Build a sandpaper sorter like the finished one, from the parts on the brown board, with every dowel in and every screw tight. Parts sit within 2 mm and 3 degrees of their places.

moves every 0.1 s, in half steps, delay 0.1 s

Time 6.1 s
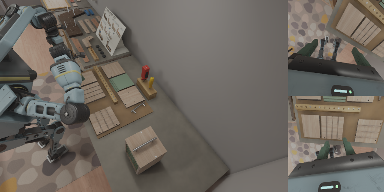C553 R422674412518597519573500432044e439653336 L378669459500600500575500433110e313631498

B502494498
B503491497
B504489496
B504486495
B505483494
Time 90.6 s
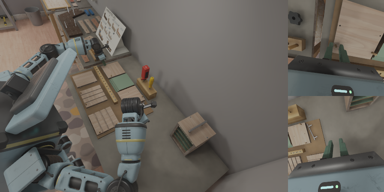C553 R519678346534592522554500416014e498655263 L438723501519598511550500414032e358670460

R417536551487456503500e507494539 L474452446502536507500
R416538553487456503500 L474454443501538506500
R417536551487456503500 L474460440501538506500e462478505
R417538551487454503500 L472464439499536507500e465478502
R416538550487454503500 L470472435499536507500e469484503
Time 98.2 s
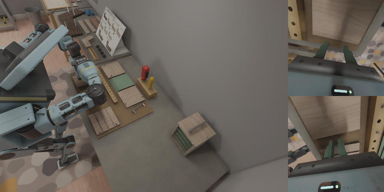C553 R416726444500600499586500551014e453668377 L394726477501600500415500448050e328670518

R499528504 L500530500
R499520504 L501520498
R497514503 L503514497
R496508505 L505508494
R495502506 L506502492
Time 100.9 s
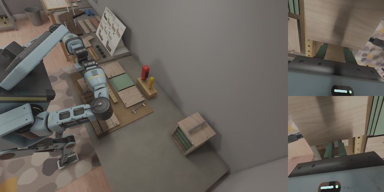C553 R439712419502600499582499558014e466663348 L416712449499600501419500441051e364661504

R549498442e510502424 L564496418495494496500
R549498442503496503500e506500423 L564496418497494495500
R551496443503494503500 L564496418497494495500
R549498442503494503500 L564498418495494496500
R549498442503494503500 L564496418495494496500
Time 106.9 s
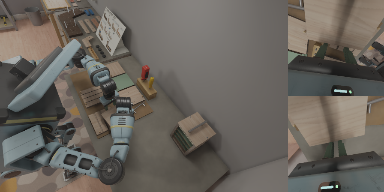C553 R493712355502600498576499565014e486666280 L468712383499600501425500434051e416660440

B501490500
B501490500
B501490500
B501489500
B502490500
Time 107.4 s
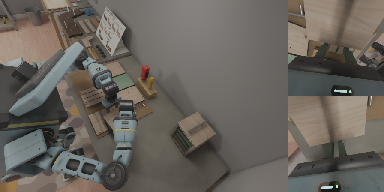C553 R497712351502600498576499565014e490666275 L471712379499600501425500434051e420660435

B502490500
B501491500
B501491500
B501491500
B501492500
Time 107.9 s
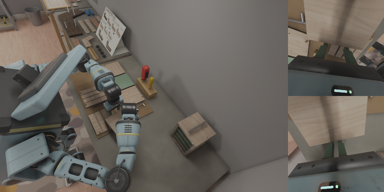C553 R500712347502600498576499565014e493666271 L475712374499600501425500434051e423660431

B501493500
B501493500
B501493500
B501494500
B501494500
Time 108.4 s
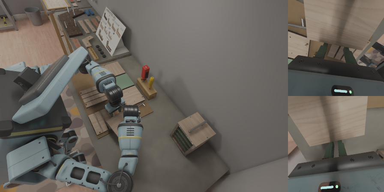C553 R503712344502600498576499565014e496666268 L478712371499600501425500434051e426660428

B500495500
B500496500
B500497500
B501497500
B501497500
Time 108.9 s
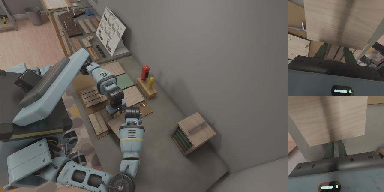C553 R505712342502600498576499565014e498666266 L479712369499600501425500434051e428660426

hold
hold
hold
B500499500
B500497500
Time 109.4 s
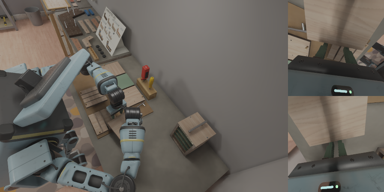C553 R505712341502600498576499565014e498666266 L480712369499600501425500434051e428660425

B500495500
B501494500
B501493500
B501492500
B501491500
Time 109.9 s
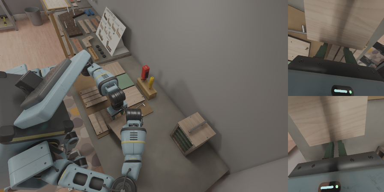C553 R507712339502600498576499565014e500666263 L482712366499600501425500434051e430660423

B501491499
B501490499
B502490500
B502490501
B501491500
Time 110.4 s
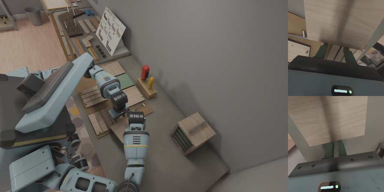C553 R510712335502600498576499564014e503666259 L485712362499600501425500434051e433660419

B501491500
B501492500
B501493500
B500495500
B500496500
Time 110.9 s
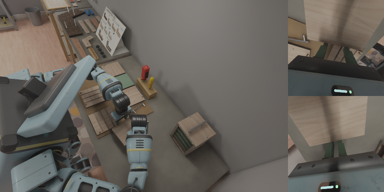C553 R513712331502600498576499565014e506666255 L488712359499600501425500434051e436660415

hold
B501498500
B501494500
B502486500
B503478500
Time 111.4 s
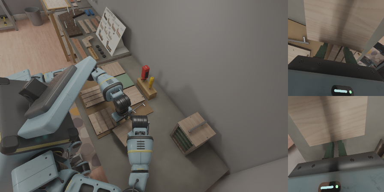C553 R514712330502600498576499565014e507666254 L489712358499600501425500434051e437660414

B503473500
B503472500
B503474500
B503481500
L508496491495498496500 B502489500
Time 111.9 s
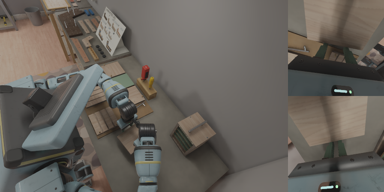C553 R524712318502600498576499565014e517666242 L498712346499600501425500434051e447660402

hold
hold
hold
hold
hold
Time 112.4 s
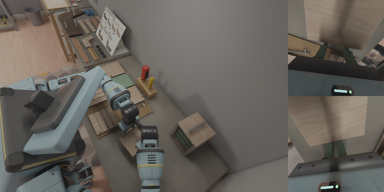C553 R525712317502600498576499565014e517666242 L499712345499600501425500434051e448661402

hold
hold
R488528511 L507524488
R490556510 L509552486498498496500
R491566508 L510564485
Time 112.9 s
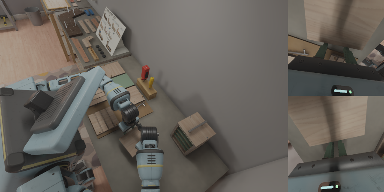C553 R525718317502600498576500565014e518669241 L499718345499600501425500434051e448664402

R490556510505498504500 L510554485
R487538510 L507536485
R487518510 L507516488
R488506511
hold
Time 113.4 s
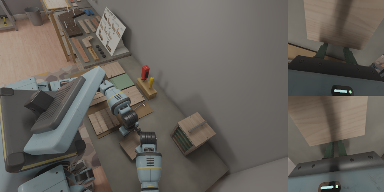C553 R525727317502600499576499565014e517673241 L499727344499600502425500434051e449669401

hold
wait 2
R488510511503498503500 L509508486495498496500
R488520511503496503500 L509520486495496496500
R490526512502496504500 L509526486e501508496
R490526512 L509522486
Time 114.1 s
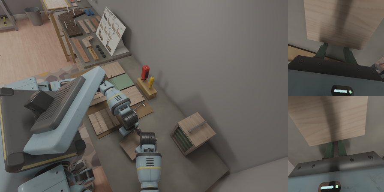C553 R525730317502600498576499565014e517674241 L499730344499600501425500434051e449670401

R488518511503498503500 L509514486494498495500
R488512511 L507510488
R487510513 L509508489495498496500
R488510511 L507508488
R488508511 L507506488
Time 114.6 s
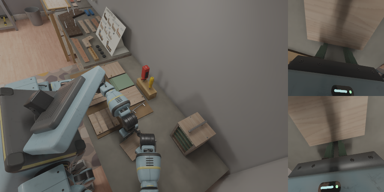C553 R526735317502600498575500566014e518676241 L500735344499600501426500433051e449672401

R488510511 L507510488
R491510508 L505508491
R493506505 L502504494
R497502500 L500502497
R500500497 L496500502
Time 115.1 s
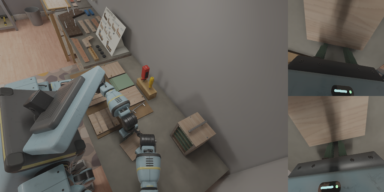C553 R525736317502600498575500566014e517677241 L499735344500600500426500433050e448673402

R502498494 L493496505
R506492492 L494492508
R505474497 L496474505
R501456498e500476497 L499458502
R500448500e502472501 L500448500
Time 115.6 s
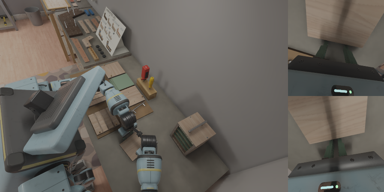C553 R526732316501600499575500566014e517674239 L498731345501600499426500432050e447670404

R499450502500502503531 L497450503500504500472e499468502
R492464517502516523500 L484464513500524500500
R485472534506532541500 L473474524500546500500
R480482543507538549500 L466486532502556501500
R481478546508540550500 L465486534503558500500
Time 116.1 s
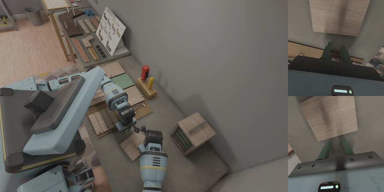C553 R524722319485599502582511557045e518672242 L495722348501600499415500447023e445666408

R481478546508540550500 L465488531501558498500
R482476547508540550500 L464492532500558500500
R483476546508540550500 L462498534502558501500e473498540
R485474547508540550500 L465500534502556501500e474494535
R487472548508540550500 L468508530502554501500
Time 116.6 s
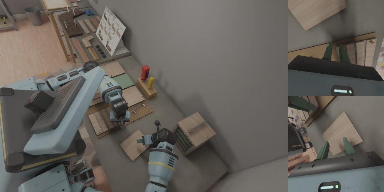C553 R519716332446581523584548527045e519677248 L485719357501600500400501499022e439665419

R488474547508538550500 L471518526502550501500
R488474547510538552500 L483514515500532500500
R489472548510540552500e495526491 L495504503
R492472548508540550500e491534485
R493470546508540550500e487556487
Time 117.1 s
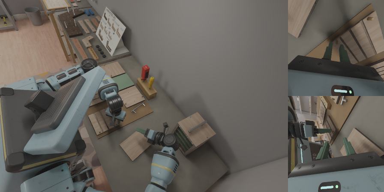C553 R516707347429543556554584504045e518686248 L480721362501600500406501533022e434667425

R495472547508540550500e480574486
R498472547508540550500e476576488
R499474543508538548500e475572490
R498476537507532542500e473564491
R498484524506522528500e480544496
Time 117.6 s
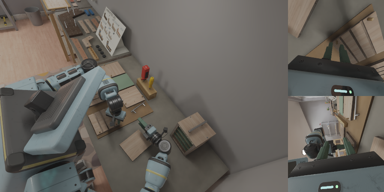C553 R515701358441511580515599498045e513702246 L480721362501600500406501533022e434667425

R500492513503512515500e488524498
Re494510501
hold
hold
hold
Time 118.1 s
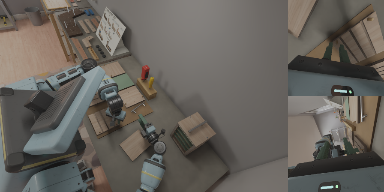C553 R515698361449500586500600500045e510708245 L480721362501600500406501533022e434666425

R500500500
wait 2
L497520497
L494538498500502503500
L496538499
L498524499
